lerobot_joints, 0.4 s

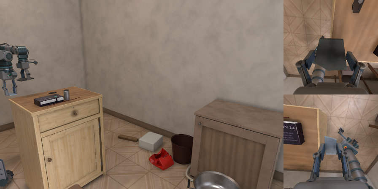R joints 120 42 -115 104 -75 77 -73, 501 -189 906, -1 0 -100, -77 -64 0, 35. L joints 104 44 -92 104 96 -91 95, 501 191 912, 1 -1 -100, 58 -82 1, 89. Torso joints 263. Base. Camera 919 -1510 1234, 29 91 -28, 95 -30 1
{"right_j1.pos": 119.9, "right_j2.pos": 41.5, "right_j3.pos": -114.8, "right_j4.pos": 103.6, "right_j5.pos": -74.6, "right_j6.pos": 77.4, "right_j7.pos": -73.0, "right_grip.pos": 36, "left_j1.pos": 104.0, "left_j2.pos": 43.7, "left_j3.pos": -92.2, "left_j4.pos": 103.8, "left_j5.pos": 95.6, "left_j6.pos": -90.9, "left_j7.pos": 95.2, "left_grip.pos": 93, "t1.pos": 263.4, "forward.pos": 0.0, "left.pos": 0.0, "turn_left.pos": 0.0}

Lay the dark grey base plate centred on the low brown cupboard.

{"right_j1.pos": 119.9, "right_j2.pos": 41.5, "right_j3.pos": -114.8, "right_j4.pos": 103.5, "right_j5.pos": -74.6, "right_j6.pos": 77.4, "right_j7.pos": -73.0, "right_grip.pos": 33, "left_j1.pos": 104.0, "left_j2.pos": 43.7, "left_j3.pos": -92.2, "left_j4.pos": 103.8, "left_j5.pos": 95.6, "left_j6.pos": -91.0, "left_j7.pos": 95.2, "left_grip.pos": 89, "t1.pos": 263.4, "forward.pos": 27.0, "left.pos": -67.4, "turn_left.pos": 2.1}
